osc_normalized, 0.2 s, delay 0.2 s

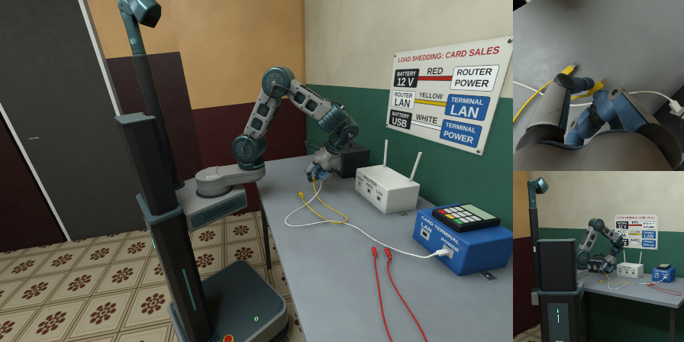R 426 -227 67, -3 48 -88, 94 -29 -19, 5, tips 0 -24 159, -22 0 96, 0 0 149, 16 0 128. Base. Camera -264 -824 497, 51 77 -39, 81 -58 -10

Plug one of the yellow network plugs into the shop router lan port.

[-0.004, -0.096, 0.005, -0.154, -0.078, -0.129, 1.00, 0.000, 0.000, 0.000, 0.000, 0.000, 0.000, 0.000, 0.000, 0.000, 0.000, 0.000, 0.000, 0.000, 0.000, 0.000]
